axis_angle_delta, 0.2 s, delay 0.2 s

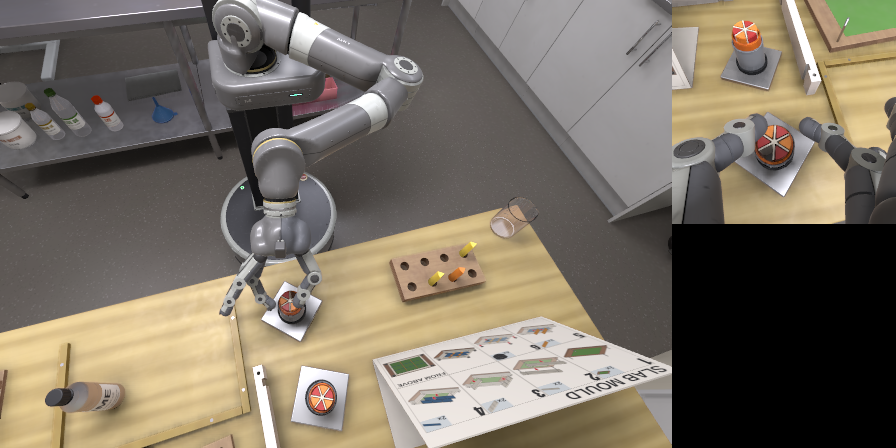R 679 -37 130, 72 -15 -68, -19 -98 1, 33, tips 0 -30 175, 30 107 170, 0 26 178, -30 105 171. Camera 856 -19 770, -44 18 -88, 25 97 7

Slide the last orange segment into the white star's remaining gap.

position: 0.2 5.1 1.9; rotation: 0.01 -0.07 1.00 12.9; gripper: 4.0; thumb: 0.0 -0.4 0.0; index: 0.0 1.7 -1.3; middle: 0.0 0.4 0.0; ring: 0.0 1.9 -1.3
